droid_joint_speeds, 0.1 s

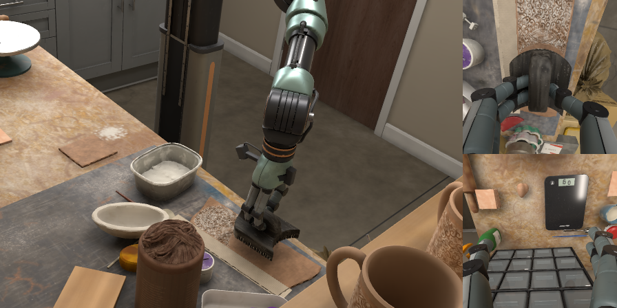R joints 55 0 57 0 -112 -90, 656 -236 303, 0 0 -100, 0 100 0, 126, tips 0 -75 146, 12 74 147, -12 74 147. L joints -7 61 53 70 -67 -28, 307 708 87, 0 0 -100, -99 -12 0, 19, tips 0 17 144, 12 -19 146, -12 -19 146. Torso joints 919. Camera 1003 1204 786, -63 -54 -56, -71 69 14

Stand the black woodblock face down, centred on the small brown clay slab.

[0.01, 0.00, -0.01, 0.00, 0.01, 0.00, 0.00, 0.000, 0.000, 0.000, 0.000, 0.000, 0.000, 0.000, 0.000, 0.000, -0.20, 0.19, 0.18, 0.21, 0.01, 0.11, 0.97, 0.000, 0.000, 0.000, 0.000, 0.000, 0.000, 0.000, 0.000, 0.000, 0.000]
